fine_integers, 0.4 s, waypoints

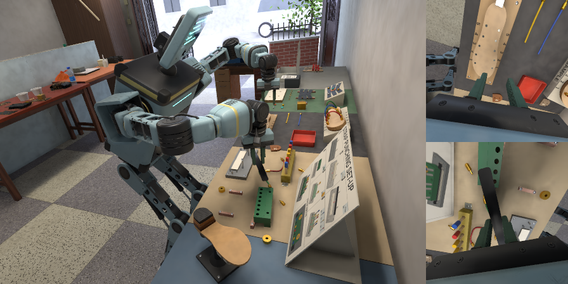R 538 -124 896, 1 1 -100, -88 -48 -1, 23. L 475 349 953, 0 1 -100, 99 13 0, 43. Base. Camera 766 -926 1443, -40 78 -47, 91 39 -12
53831,-12429,89580,-26923,15945,17,2269,47458,34862,95262,-20743,-23581,-106,4281,0,0,0

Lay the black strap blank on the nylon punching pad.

53837,-12437,89609,-26915,15943,18,1976,47439,34827,95283,-20769,-23569,-138,4281,-205,4989,247
